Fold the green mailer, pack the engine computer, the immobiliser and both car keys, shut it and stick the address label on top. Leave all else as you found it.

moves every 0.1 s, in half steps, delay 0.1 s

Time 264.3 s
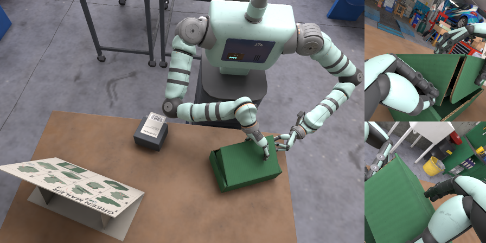C559 R580721349505600494566492425081t513490603i518584606m503590606e497707388 L600730361404527508509500600000t510465602i519461604m504458605e694701430

hold
hold
Lt501499499
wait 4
Lt501499500
hold
hold
Ri500491502
hold
hold
Ri500491501
Ri500492501
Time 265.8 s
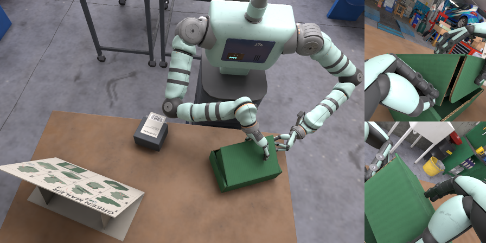C559 R580721349505600494566492425081t513491602i517584606m503590606e497707388 L600730361404527508509500600000t510465602i518462604m504458605e694701430

hold
hold
R496506502495500496500 Li501497501m500501500
R495510503489500491500i500491502
R495514506488500490500
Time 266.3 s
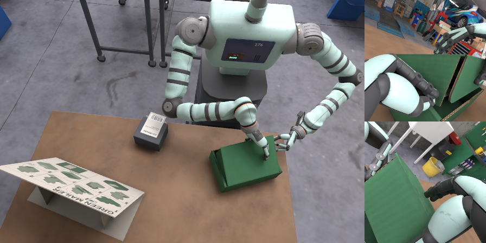C559 R580721350507599492565490425081t513491602i518584605m503590606e496708389 L600730361404527509509500600000t510465602i519462604m504458605e694701430

R495516506488500490500i499491502
R495516506489500491500
R495514509491500493500
R496510505i499492501
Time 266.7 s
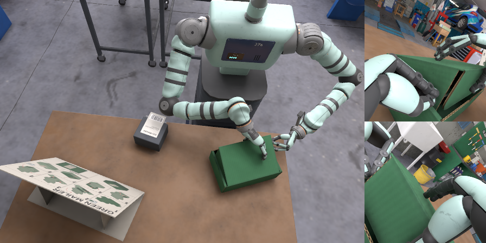C559 R580724351514598483564478426081t513491603i518582606m503590606e492713395 L600730361404527508509500600000t510465602i519461604m504458605e694701430

hold
Ri499492501
Ri499493501
hold
Li500499500
Ri499492502
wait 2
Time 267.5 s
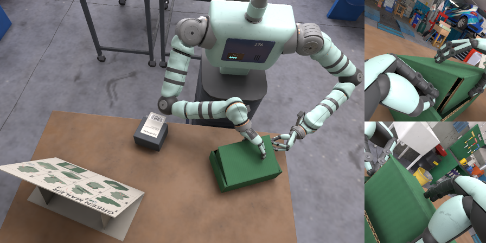C559 R580726351516597481563475427081t513491603i518583606m503590606e491715397 L600730361404527508509500600000t510465602i519462604m504458605e694701430

Ri499492501
hold
Ri499493501
Ri499494501
Lt500499499
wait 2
R494500508505492504500 Li501497501
R490500512512484510500
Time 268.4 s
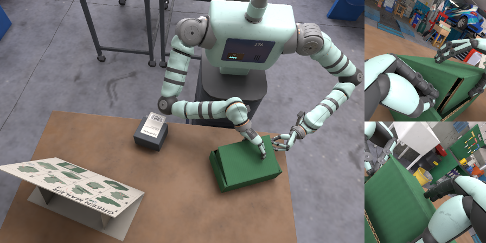C559 R580726351516597481563475427081t513491603i517583606m503590606e491715397 L600730361404527508509500600000t510466602i518462604m504458605e694701430

R492496514521488519500
R495492516526496526500i501492502 Li501498501
R499494514527500527500t500499501i501494501 L499498504
R500500513524500524500t501497501 L503488505
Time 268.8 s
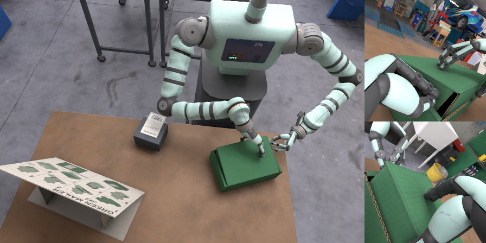C559 R578726354505600495571493430079t512494603i516582606m503590606e492709391 L600730361404527509509500600000t510466602i519462604m504459605e694701430

R499506514516498518500t501496501i501495501 L513482506m500502499
R497510513511500512500i501498500 L527476511t500499500
R497514510508500506500 L537472517i499500500e513486541
R495522509i501499500 L546470516t500498500
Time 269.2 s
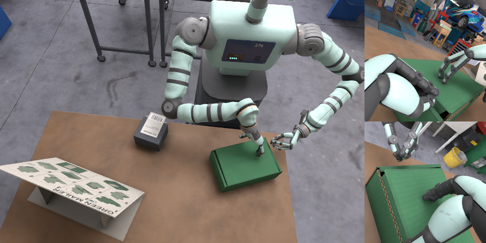C559 R578727357491599508570512430081t512490603i517579607m503590605e496703386 L604727362404527509509500600000t510465602i520460605m504458605e697697432

R497524507 L531480509i499501500
Ri502497501
R499522502i503495501m501496501
R499516502m502495501
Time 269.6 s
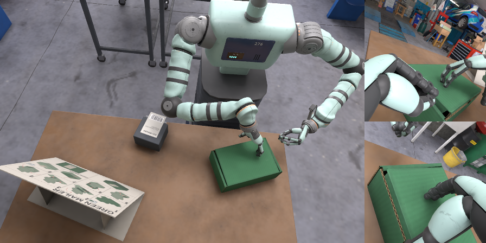C559 R577727358492599507570511429081t513490603i516582606m502593604e496704387 L610723364404527509509500600000t510465602i519460605m504458605e699695438

R498492503503498502500
R498466506500498500500i503495501m501495501e502486488 Li499502499
R499464504i502498501m500498501e504486488
Ri500508499m499501500
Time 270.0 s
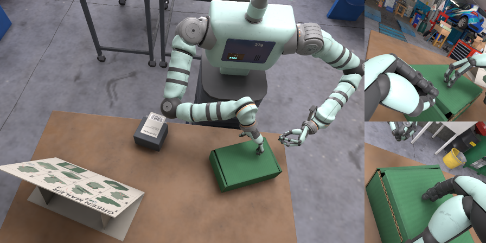C559 R577725358493600507571510430081t513490603i519578606m504588605e495703386 L611723363404527509509500600000t510465602i519460605m504458605e699695438

R498494503i499511498 Lt500498500
hold
hold
Ri499502499
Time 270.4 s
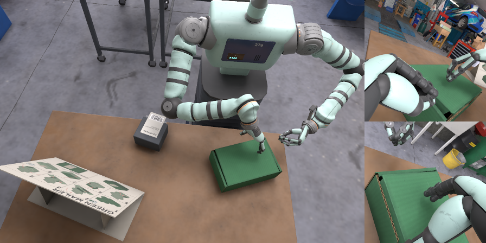C559 R577722358493599507571510430081t513490603i518587605m503589605e496702385 L610723364404527509509500600000t510465602i518460605m504458605e699695438

hold
hold
hold
hold
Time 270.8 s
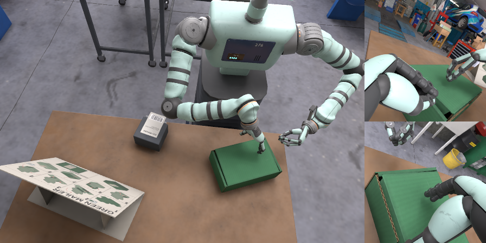C559 R577723358493599507571511430081t513490603i517587605m503589605e496702385 L610723364404527509509500600000t510465603i518460605m504458606e699695438

hold
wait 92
R481508523502500504500
R468520541503498505500
R475520534503498502500
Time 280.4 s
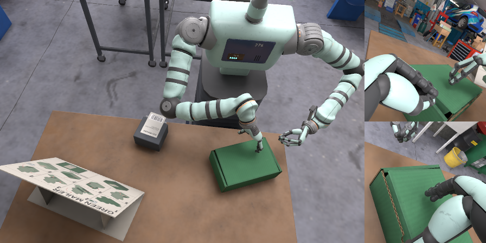C559 R575724361491599508571512430081t513490603i517588605m503589605e494702386 L611723363404527509509500600000t510465603i518460605m504458606e699695438

R489516517
R497516507
R498518506
Rm501498501
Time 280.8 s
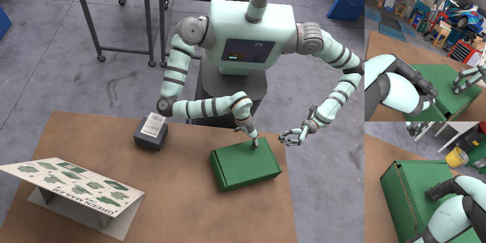C559 R573727364491599508571511431081t513490603i517588605m502591604e491705389 L610723364404527509509500600000t510465603i518460605m504458606e699695438

Rm502497502
hold
Ri501502499m503496503
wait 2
Rm503495503
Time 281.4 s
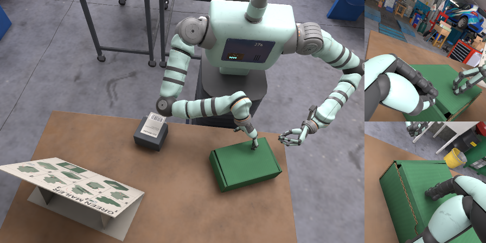C559 R573727364492599506571510430081t513490603i518587605m503591604e490706389 L610723364404527509509500600000t510465603i518460605m504458606e699695438

Ri501503499
Rm503495503
Ri501504498m503494503
Ri500501499
Rm503494503
Ri499501500
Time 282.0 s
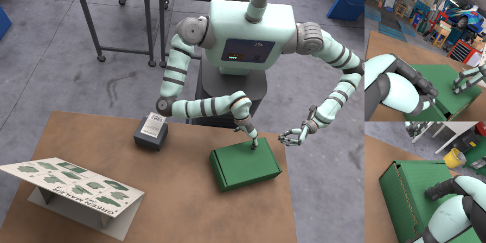C559 R573727364492600506571510430081t513490603i518588605m503591605e490706389 L610723364404527509509500600000t510465603i518460605m504458606e699695438

Rm503493503
hold
hold
hold
Rm503493503
Rm503492503
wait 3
Rm503492502
hold
hold
Rm504491502
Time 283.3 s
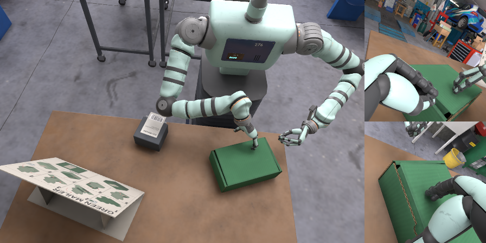C559 R573727364492600506571510430081t513490603i518589604m503590605e490706389 L610723364404527509509500600000t510465603i518460605m504458606e699695438

hold
hold
hold
Rm503491502
hold
hold
hold
hold
hold
Rm503490503
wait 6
Rm503489503
hold
Rm502489503
hold
hold
hold
hold
hold
Rm503489502
hold
Rm503488502
hold
hold
hold
Rm503489503
hold
hold
R502502491490502487500 L477512497501488518500
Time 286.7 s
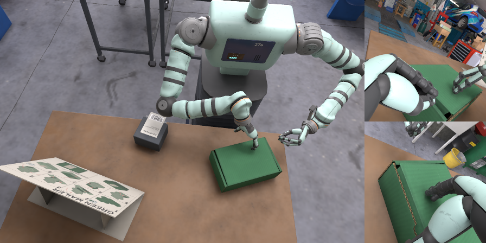C559 R573727364492600506571510430081t513490603i518589604m503590605e491706389 L610723364404527509509500600000t510465603i518460605m504458606e699695438

R504492475473506470500m503488503 L455526492501478534500
R503494471466508465500m501494501 L453524491500484526500
R498502473467508468500m499506498 L463518496
R499508476473506476500m498510498 L477516497
